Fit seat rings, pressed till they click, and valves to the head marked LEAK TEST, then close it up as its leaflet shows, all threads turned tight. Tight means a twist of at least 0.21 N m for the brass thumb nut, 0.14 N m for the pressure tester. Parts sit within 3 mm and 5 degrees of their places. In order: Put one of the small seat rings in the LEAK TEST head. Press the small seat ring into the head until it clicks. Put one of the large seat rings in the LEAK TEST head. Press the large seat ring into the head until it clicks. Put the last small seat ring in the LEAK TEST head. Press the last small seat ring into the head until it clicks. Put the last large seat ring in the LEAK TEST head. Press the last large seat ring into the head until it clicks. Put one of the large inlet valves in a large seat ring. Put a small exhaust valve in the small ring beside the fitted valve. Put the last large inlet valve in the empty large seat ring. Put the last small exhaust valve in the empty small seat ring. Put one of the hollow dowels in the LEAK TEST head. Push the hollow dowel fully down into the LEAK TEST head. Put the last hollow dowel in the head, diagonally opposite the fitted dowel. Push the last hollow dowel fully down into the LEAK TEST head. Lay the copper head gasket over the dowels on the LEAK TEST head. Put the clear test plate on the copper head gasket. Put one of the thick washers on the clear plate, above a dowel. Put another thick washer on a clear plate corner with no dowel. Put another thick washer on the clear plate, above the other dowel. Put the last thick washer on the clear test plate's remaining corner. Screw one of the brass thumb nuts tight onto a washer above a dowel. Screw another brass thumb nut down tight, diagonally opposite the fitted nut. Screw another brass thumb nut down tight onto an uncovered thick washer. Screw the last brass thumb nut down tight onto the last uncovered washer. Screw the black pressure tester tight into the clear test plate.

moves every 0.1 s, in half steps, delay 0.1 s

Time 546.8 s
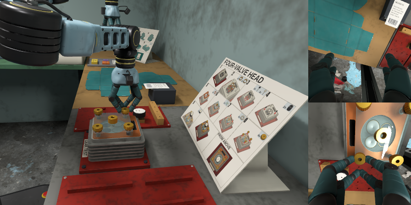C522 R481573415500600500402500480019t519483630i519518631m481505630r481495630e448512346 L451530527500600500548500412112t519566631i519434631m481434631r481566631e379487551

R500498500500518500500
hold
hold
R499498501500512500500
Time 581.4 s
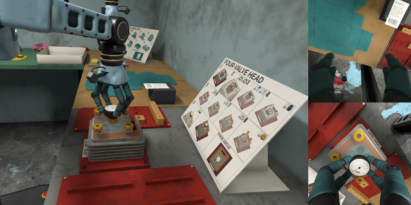C522 R474567396500600500422500563032t519475630i519523630m481524631r481476631e432499333 L451530527500600500548500412112t519566631i519434631m481434631r481566631e379488550

R497498500500640500500
R496498498500638500500
R497498500500624500500
R494498500500606500500
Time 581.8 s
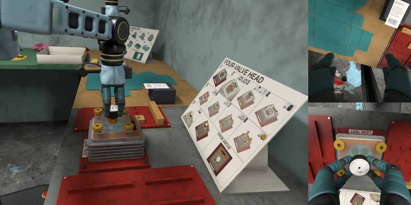C522 R474567396500600500491500600032t519476630i519523631m481523631r481477631e432499333 L451530527500600500548500412112t519566631i519434631m481434631r481566631e379488550

R494498500500570500500
hold
Rm500491497r500509497
hold
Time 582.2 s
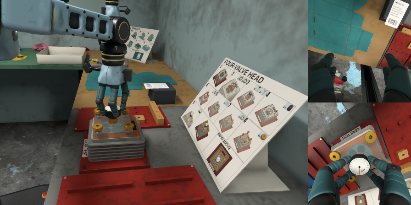C522 R475567396500600500528500596034t519475630i519525631m481522631r481479630e432499333 L451530527499600500548500412112t519566631i519434631m481434631r481566631e379488550

hold
R493498501t500506499i500490498m500492498r500508498
Rt500502499i500497499m500497499r500503499
Rt500498500i500501500m500501500r500499500
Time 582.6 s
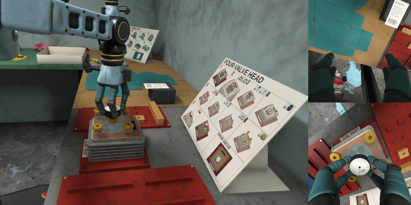C522 R474567396500600500530500596033t519475630i519525631m481523631r481477631e432499333 L451530527500600500548500412112t519566631i519434631m481434631r481566631e379488550

Rt500496500i500503500m500503500r500497500
Rt500494500i500505500m500504500r500495500
R496500501t500490501i500511500m500512500r500487500
Rt500492501m500513500r500486500
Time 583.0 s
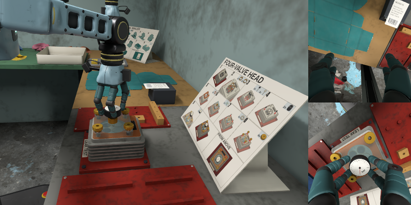C522 R474567396500600500530500595044t519469630i519530631m481528631r481472631e432499333 L450530527500600500548500412112t519566631i519434631m481434631r481566631e379488550

Ri500507500m500510500r500491500
Rm500503500r500497500
hold
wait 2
R497486500t499488500i500512500m500511500r500488500
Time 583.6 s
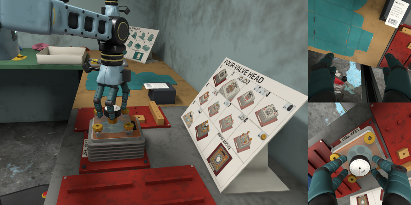C522 R474567396500600500530500595056t519464631i519536631m481537631r481464631e432499333 L451530527500600500548500412112t519566631i519434631m481434631r481566631e379488550

R497472500t499483500i500517500m500516500r500483500
R496458498
R494452497r500491500
R492444491
